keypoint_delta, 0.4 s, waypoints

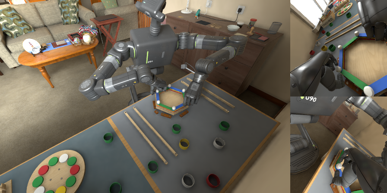R 62 592 634, 1 100 0, 81 -1 59, 17, tips 17 24 106, 17 70 108, 7 43 74, -10 40 66, -21 39 60. L 226 593 539, 0 100 1, 55 -1 83, 16, tips 17 -25 106, 17 -69 108, 6 -43 74, -10 -40 66, -21 -39 60. Base. Camera 637, -2 70 71, 100 3 0

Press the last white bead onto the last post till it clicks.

R500500500507500505493500495t500505500i501492500m500500500r500500500l500500500 L499501500495500493505500508t501495500i501508500m500500500r500500500l500500500 B500500500
